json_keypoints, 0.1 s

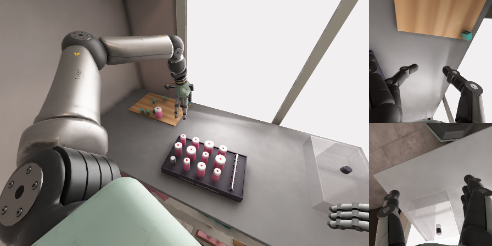R 453 -252 149, 0 0 -100, 0 100 0, 126, tips 0 -75 145, 23 74 147, 0 74 147, -23 74 147. L 612 452 122, 23 -7 -97, 92 33 20, 50, tips 0 34 144, 23 -102 130, 0 -33 147, -23 -103 129. Base. Head 40 44. Camera 118 54 589, 55 47 -69, 65 -76 0
{"right": {"points": [453.1, -252.3, 268.8, 452.8, -325.4, 148.9, 452.8, -179.3, 148.8], "thumb": [0.0, -75.3, 145.1], "index": [23.0, 73.7, 146.7], "middle": [0.0, 73.7, 146.7], "ring": [-23.0, 73.7, 146.7]}, "left": {"points": [584.4, 460.6, 238.0, 644.4, 463.4, 128.5, 580.2, 440.5, 114.8], "thumb": [0.0, 34.3, 144.5], "index": [23.0, -102.1, 129.5], "middle": [0.0, -33.0, 146.6], "ring": [-23.0, -102.7, 129.1]}, "base": [0.0, 0.0, 0.000], "head": [0.703, 0.761]}

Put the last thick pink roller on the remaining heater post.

{"right": {"points": [453.1, -252.6, 268.8, 452.9, -325.7, 148.9, 453.0, -179.6, 148.8]}, "left": {"points": [565.6, 514.6, 231.7, 624.6, 509.5, 121.6, 562.2, 479.4, 111.9], "thumb": [0.0, 34.6, 144.5], "index": [23.0, -102.2, 129.3], "middle": [0.0, -32.5, 146.6], "ring": [-23.0, -102.3, 130.0]}}
